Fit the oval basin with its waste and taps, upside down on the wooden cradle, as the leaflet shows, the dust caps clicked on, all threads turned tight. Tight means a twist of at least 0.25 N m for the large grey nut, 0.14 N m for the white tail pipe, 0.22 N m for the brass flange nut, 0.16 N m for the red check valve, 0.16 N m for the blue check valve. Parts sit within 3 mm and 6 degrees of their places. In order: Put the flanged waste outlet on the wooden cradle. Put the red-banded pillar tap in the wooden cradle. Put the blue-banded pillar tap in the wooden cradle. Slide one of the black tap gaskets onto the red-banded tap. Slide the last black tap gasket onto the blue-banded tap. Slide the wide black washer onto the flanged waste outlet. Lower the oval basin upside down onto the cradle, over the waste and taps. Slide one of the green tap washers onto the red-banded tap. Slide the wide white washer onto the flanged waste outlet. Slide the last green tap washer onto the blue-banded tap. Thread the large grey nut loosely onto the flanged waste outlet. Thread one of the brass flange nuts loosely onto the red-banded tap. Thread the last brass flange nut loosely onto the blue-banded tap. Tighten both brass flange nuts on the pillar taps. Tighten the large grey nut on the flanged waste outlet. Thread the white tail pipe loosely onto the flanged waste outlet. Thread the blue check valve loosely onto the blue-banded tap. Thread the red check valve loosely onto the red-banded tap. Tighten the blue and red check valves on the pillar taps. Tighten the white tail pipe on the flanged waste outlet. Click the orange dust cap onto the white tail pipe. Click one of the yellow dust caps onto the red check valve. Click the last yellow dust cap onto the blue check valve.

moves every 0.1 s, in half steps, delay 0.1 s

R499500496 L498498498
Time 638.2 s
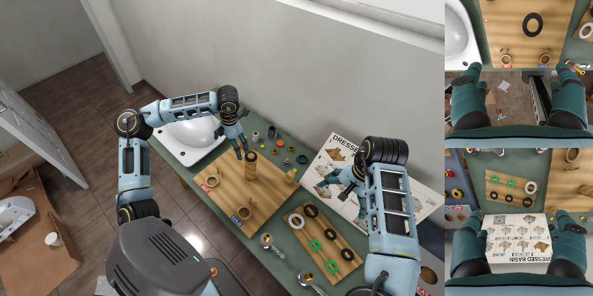C554 R580656318500600500435500576112t519434631i519566631m481566631r481434631e555616246 L499668379500600500565500424112t519566631i519434631m481434631r481566631e424625370

R499494496 L498494498
R498486498e499490504 L498486498e504486501
R498478498e499480504 L501478496e504478501
R498478498e499480504 L501478496e504478501
R499488496
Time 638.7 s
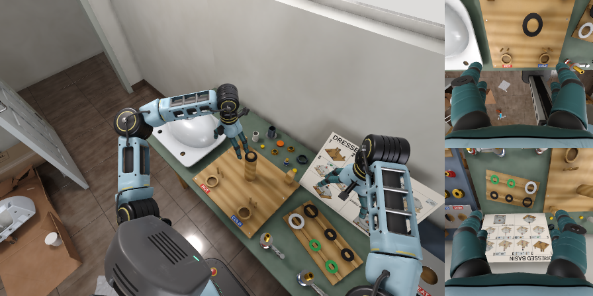C554 R580654318500600500435500576112t519434631i519566631m481566631r481434631e555613246 L499665379500600500565500424112t519566631i519434631m481434631r481566631e424622370

hold
L498498498
hold
hold
hold
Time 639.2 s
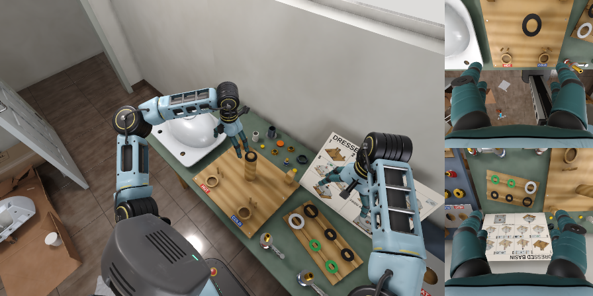C554 R580653318500600500435500576112t519434631i519566631m481566631r481434631e555613246 L499664379500600500565500424112t519566631i519434631m481434631r481566631e424622370

B502501500
B508504500
B517507500
B527511500
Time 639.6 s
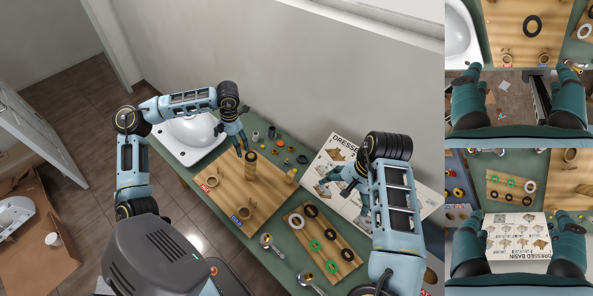C554 R581653320500600501435500576112t519434631i519566631m481566631r481434631e557613250 L500664382500600500565500424112t519566631i519434631m481434631r481566631e426622374

B535515500
B542518500
B547520500
B550521500
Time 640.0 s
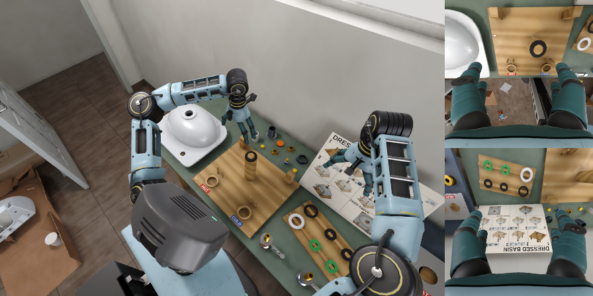C554 R590653338500600500435500576112t519434631i519566631m481566631r481434631e565613267 L509664400500600500565500424112t519566631i519434631m481434631r481566631e434622391

B552522501
B552522501
B551522500
B548520500
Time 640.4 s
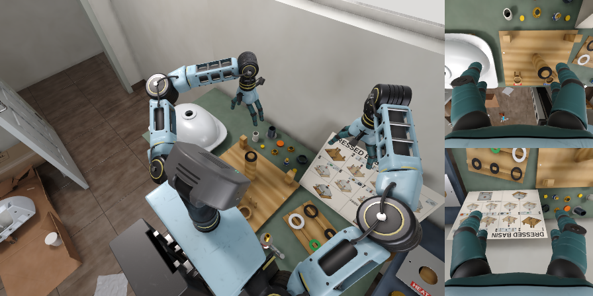C554 R601653360500600500435500576112t519434631i519566631m481566631r481434631e576613289 L520665422500600500565500424112t519566631i519434631m481434631r481566631e444622412

B543518500
B537516500
B529513500
B521509500
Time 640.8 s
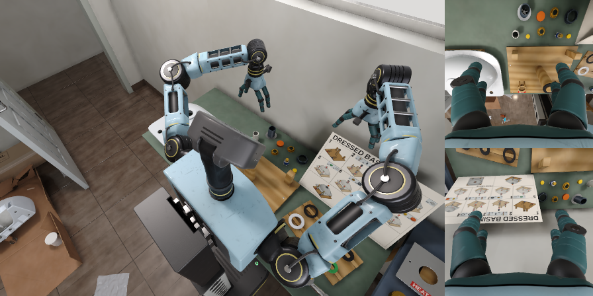C554 R609653377500600500435500576112t519434631i519566631m481566631r481434631e584613304 L528665438500600500565500424112t519566631i519434631m481434631r481566631e452622428

B511504500
hold
hold
hold
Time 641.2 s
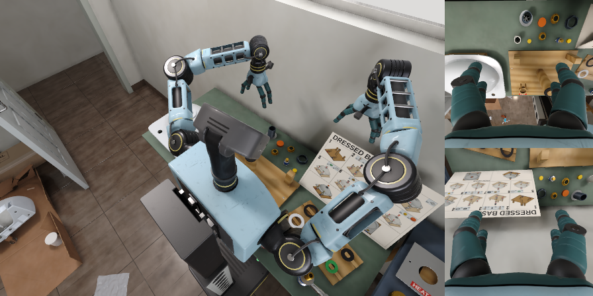C554 R610653378500600500435500576112t519434631i519566631m481566631r481434631e585613307 L529664440500600500565500424112t519566631i519434631m481434631r481566631e453622431

hold
hold
hold
hold
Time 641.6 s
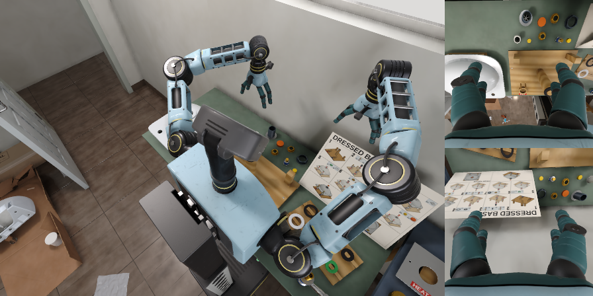C554 R610653379500600500435500576112t519434631i519566631m481566631r481434631e585613307 L529665440500600500565500424112t519566631i519434631m481434631r481566631e454622431

hold
hold
hold
hold
